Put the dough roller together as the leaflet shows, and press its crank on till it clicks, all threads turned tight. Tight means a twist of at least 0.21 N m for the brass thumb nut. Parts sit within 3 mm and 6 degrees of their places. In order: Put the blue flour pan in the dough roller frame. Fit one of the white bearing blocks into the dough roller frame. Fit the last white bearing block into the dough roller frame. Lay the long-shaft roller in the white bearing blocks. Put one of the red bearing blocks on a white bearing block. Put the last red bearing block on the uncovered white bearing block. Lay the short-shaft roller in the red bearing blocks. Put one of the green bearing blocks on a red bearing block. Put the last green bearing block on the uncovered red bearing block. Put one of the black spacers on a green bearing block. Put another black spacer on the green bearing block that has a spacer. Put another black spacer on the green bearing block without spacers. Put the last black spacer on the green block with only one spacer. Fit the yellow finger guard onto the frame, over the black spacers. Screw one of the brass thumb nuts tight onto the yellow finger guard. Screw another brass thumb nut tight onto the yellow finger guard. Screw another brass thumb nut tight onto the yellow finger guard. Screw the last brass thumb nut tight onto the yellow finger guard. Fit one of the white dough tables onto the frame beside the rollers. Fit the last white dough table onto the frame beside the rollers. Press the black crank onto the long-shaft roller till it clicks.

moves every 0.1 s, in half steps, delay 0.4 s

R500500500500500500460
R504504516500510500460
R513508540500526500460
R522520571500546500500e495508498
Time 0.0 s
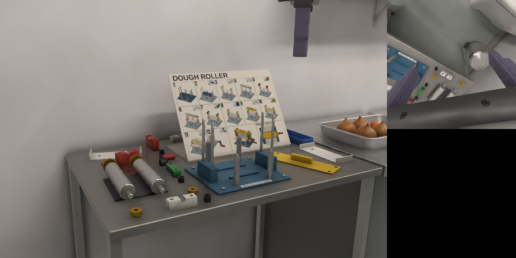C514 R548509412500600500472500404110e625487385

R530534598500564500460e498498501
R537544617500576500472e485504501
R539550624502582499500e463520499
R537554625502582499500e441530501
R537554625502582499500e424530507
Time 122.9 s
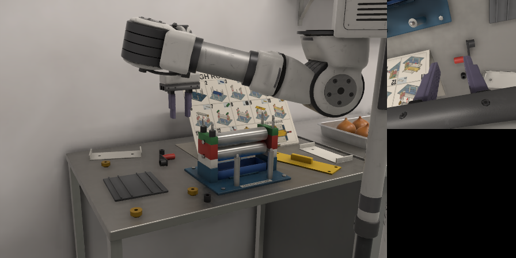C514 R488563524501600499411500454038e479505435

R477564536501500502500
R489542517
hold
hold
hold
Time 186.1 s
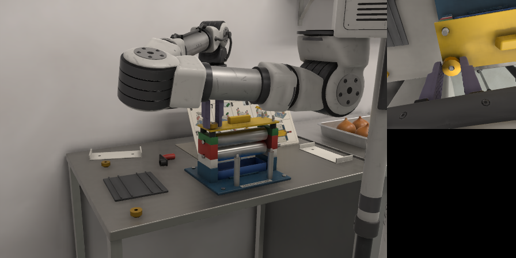C514 R513559486501600501585499553027e482517402

R501494502
R498470501500496500500e508452493
R494448496500490500500e516428486
R482446481500472500500e522444468
R468460465499450498500e529468451
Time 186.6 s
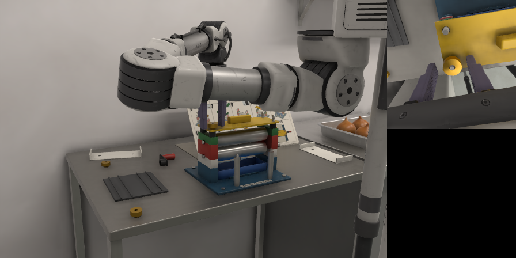C514 R513559485501600500585499552046e482518402

R448490447499426498500e539486428
R438518436500410500500e549496414
R434540431498400501500e553502412
R431552429498398501500e554506420
R431562429498400501500e553510429
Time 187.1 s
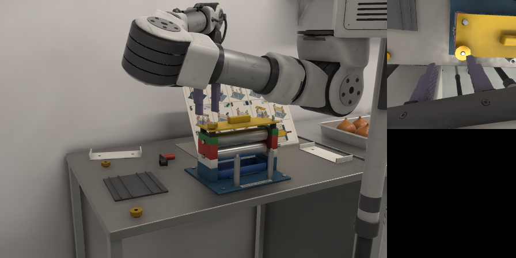C514 R508549480501600500569499573046e487506396

R431568429498400501500e549514437
R431572428498398501500e545522447
R431576429500400500500e538542454
R437576434500406500500
R442572440498414501500
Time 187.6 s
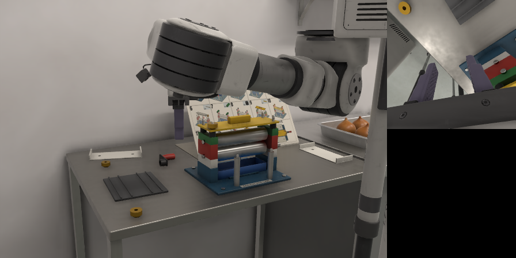C514 R491561462501600500485500599046e500507374

R452564450499428503500
R462554461499444503500
R475540473498462501500e509514490
R483528483498476501500e503506497
R491514493500488500500
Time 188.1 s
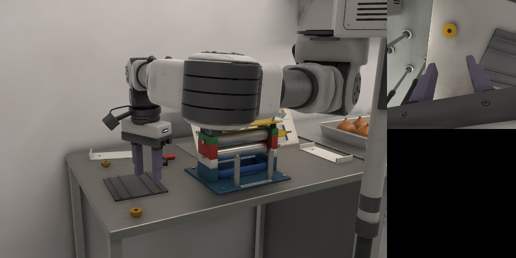C514 R474581445501600500416501554046e510516363

hold
hold
hold
R500500500
R500504500
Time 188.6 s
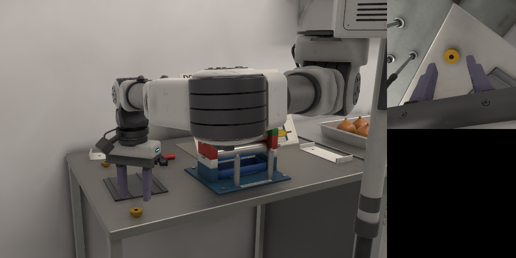C514 R469589440501600500405501530046e512521361

R500524500
R500542500
R500546500
R500538500
R500522500
hold
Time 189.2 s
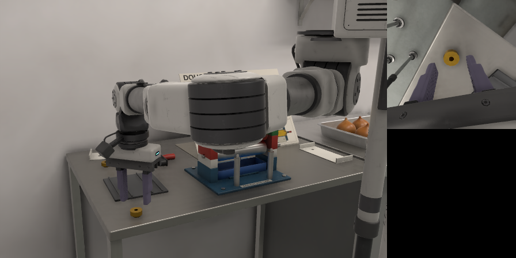C514 R469592440501600500405501531046e512522361

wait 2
R500500500500500500460
R500500500500500500460
R500500500500500500460
R500500500500500500460
R500500500500500500472
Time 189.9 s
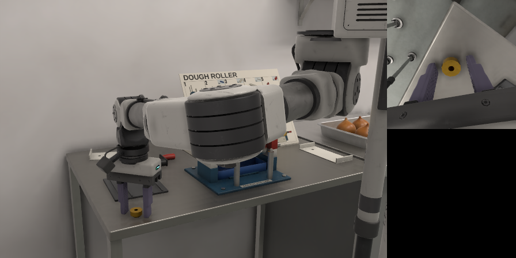C514 R469598440501600500405501531046e511526361

hold
R501482502500498500500
R501450504500496500500e500466500
R511418517500480500500e495452504
R525398538500452500500e488444513
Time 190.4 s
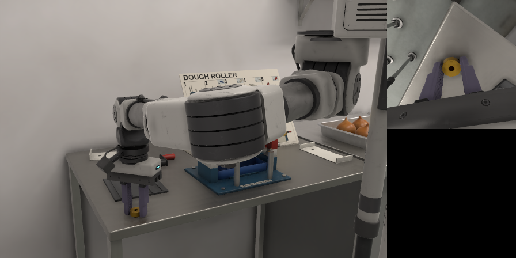C514 R469598440501600500405501531027e511526361

R540398558499424498500e476446526
R550410573499404498500e466440540
R554424582500394500500e462436548
R556436584500390500500e463432556
R556444582500390500500e467428561
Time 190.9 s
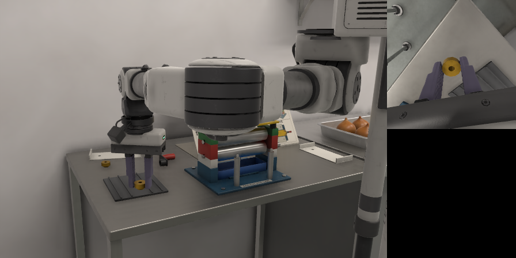C514 R473581445500600500400500507027e510518362

R556450582500390500500e470426569
R556456582502392499500e478424572
R553460581502394499500
R552466579502396499500e470466575
R552470577500398500500e449518574
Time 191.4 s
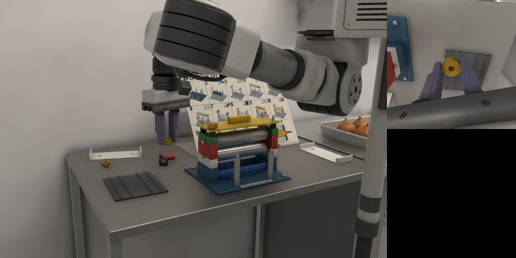C514 R487562466500600499437499422027e501500376

R548476572500404500500e440548573
R541482564502414499500e452542571
R534488551502430499500e467526561
R526496535500450500500e483506547
R515500522500470500500
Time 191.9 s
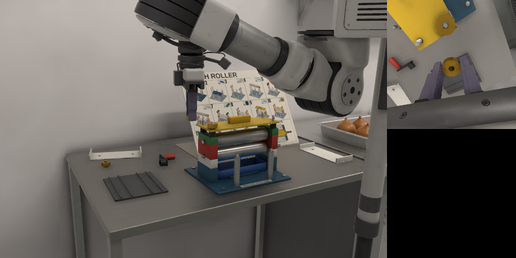C514 R501553486500600499525499403027e493489395

R505502509500486500500
R501500502
hold
R500500500
R500504500
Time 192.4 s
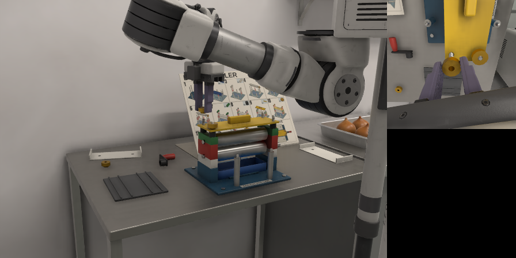C514 R507551497500600499567499426027e485494410

R500514500
R500522500
R500522500
R500520500
R500518500
R502514499
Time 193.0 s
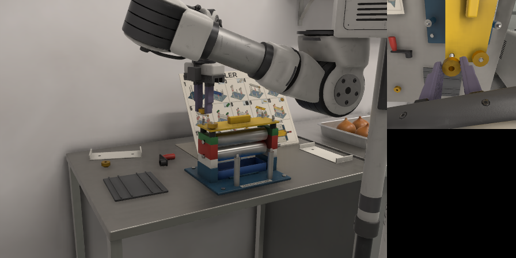C514 R507552497500600499567499426027e485494410

hold
R500502500
hold
hold
R500502500500502500500
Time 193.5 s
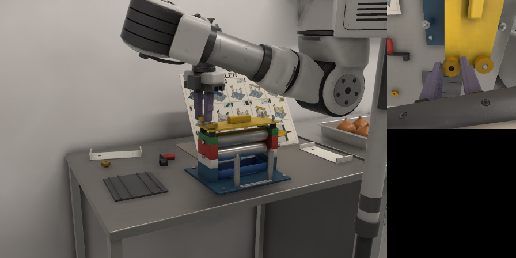C514 R507558497500600499567499426027e484496410

R500504500500512500500
R500504500500552500500
R500504500500594500500e490532502
R500504500500614500500
R500504500500620500500
R500504500500620500500e489540506
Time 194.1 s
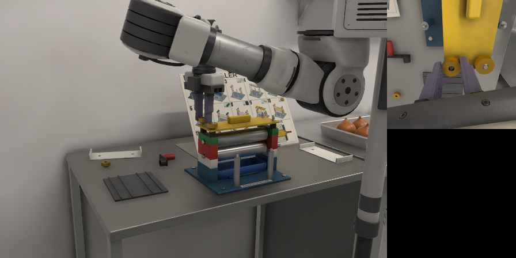C514 R507558497500600499562499421027e484497410

R500504500500620500500
R500504500499620498500
R500504500499620498500e493538509
R500504500500620500500e497518503
R500504500500620500500e501500502
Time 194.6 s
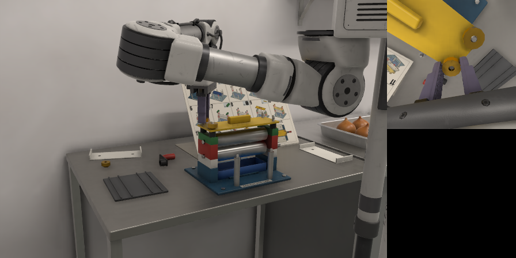C514 R507558497499600500465499406027e481507411

R500504500500620500500e500504500
R500502500500620500500e499510503
R500502500500620500500e501500502
R500502500500620500500e500502500
R500502500500620500500e500502500
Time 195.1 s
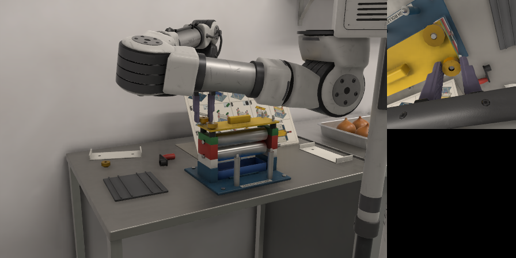C514 R507558497500600499401500486027e480513412

R500502500499620498500e502492499
R500502500500620500500
R500502500500618500500e501500502
R500502500498618501500e501492502
R500502500500618500500e500506504
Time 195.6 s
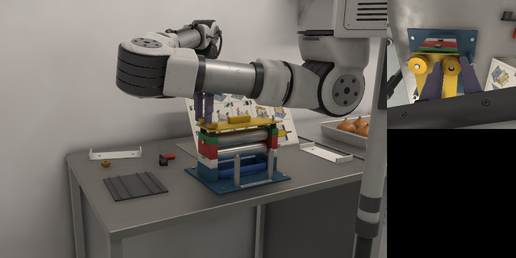C514 R507558497500600500441500581027e480514412

R500502500500620500500e501500502
R500502500499620498500e502492499
R500502500497620499500
R500502500498618501500e495526508
R500502500500618500500
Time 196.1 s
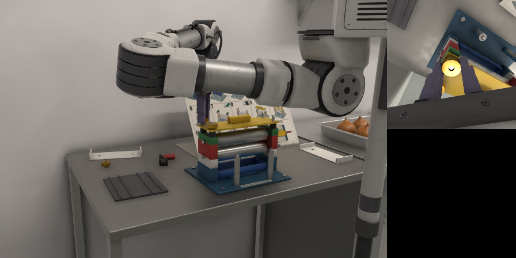C514 R507558497500600500543500590027e480514412

R500502500500612500500e496530506
R500502500500572500500
R500502500500528500500
hold
hold
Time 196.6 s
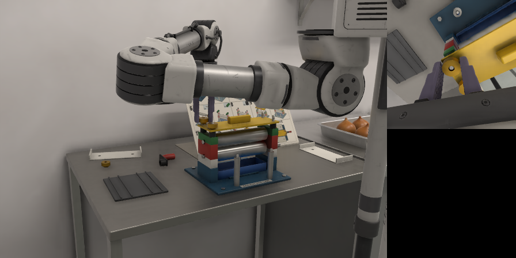C514 R507558497500600499600500506027e479517414

R500502500500496500510
R500502500500494500500
R500502500500492500500
R500500500500484500500
R500498500500448500500
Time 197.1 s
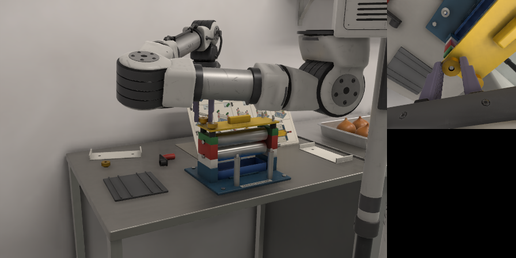C514 R507558497500600499599500484027e479519414

R500498500500408500500e503474490
R500500500500388500500
R500500500500384500500e506462487
R500500500500384500500
R500500500501384502500e507462491
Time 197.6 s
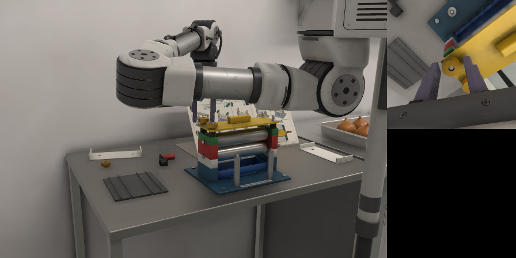C514 R507558497500600499599500511037e479519414

R500500500501384502500
R500500500500382500500e510460492
R500500500500382500500
R500498500500384500500e512458493
R500500500500384500500
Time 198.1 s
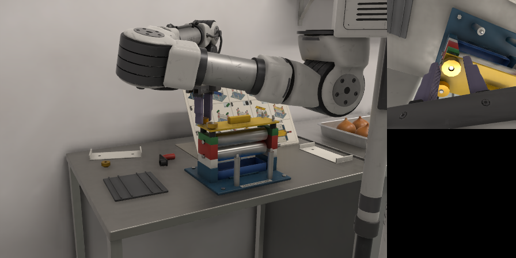C514 R507558497500600499540501592037e480510412

R500500500501384502500e515454494
R500500500501384502500e506480498
R500500500500384500500
R500500500502384499500e501500497
R500500500500384500500e500502500
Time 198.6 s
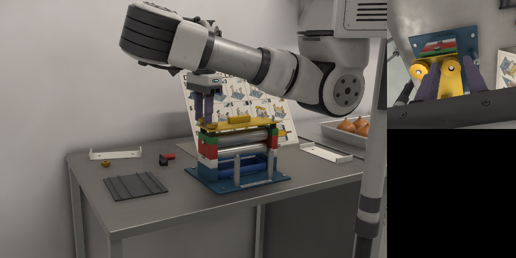C514 R507559497500600499440501580037e483499410

R500500500500384500500
R498500501500384500500e498504501
R500500500500384500500
R500500500500384500500e496510501
R500500500500384500500
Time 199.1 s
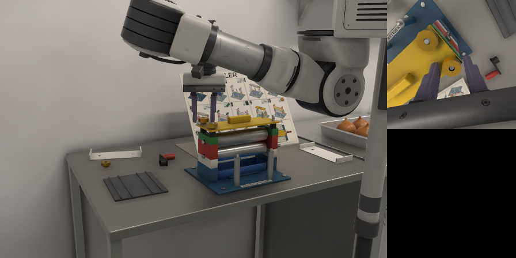C514 R507558497500600499401500488037e485496410

R500500500500384500500e496510501
R500500500501382502500
R500500500501390502500e502496499
R500500500500430500500
hold
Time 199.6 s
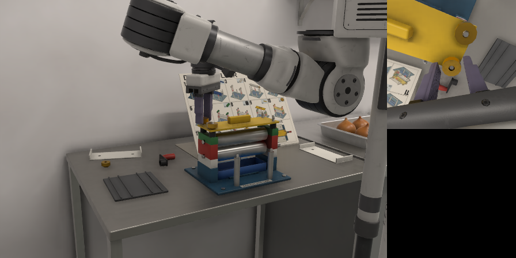C514 R507558497500600499461499408037e485496410

R500500500500496500500
hold
hold
R500500500500504500463
R500500500500506500500
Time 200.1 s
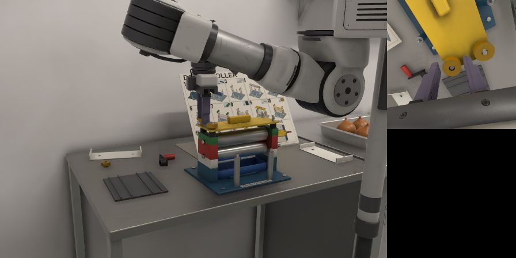C514 R507558497500600499523499403037e485495410

R500500500500508500500
R500500500500514500500
R500500500500550500500
R500500500500590500500
R500500500499612498500
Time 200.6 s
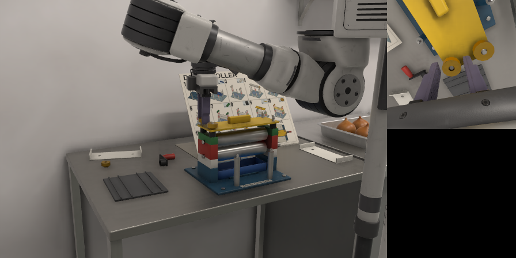C514 R507558497500600499520499402035e485495410

R500500500499616498500e487544505
R500500500500616500500
R500500500500616500500e491536505
R500500500500616500500
R500500500500616500500e494532507
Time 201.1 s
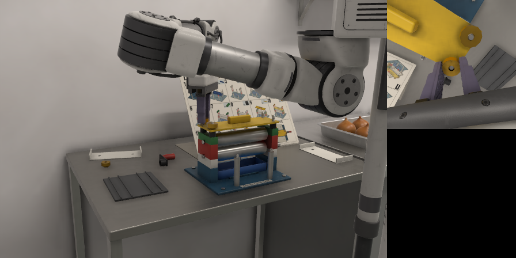C514 R507558497500600499456499410025e482503411

R500500500499618498500e495528508
R500500500500618500500e500500500
R500500500500616500500e501498502
R500500500500616500500e501500504
R500500500500616500500e502492499
